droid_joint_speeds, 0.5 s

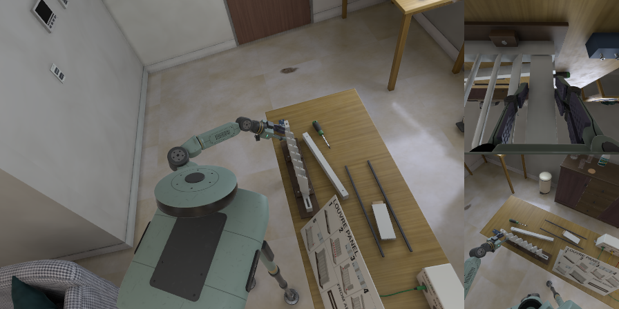R joints -70 111 95 114 41 35 -138, 741 -68 930, 33 -68 -66, 90 44 0, 49. Torso joints 615. Base. Camera -170 -431 2170, 48 39 -79, 31 -91 -26

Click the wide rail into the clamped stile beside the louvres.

[-0.12, 0.00, -0.10, -0.01, -0.07, 0.14, 0.06, 0.59, 0.000, 0.000, 0.000, 0.000]
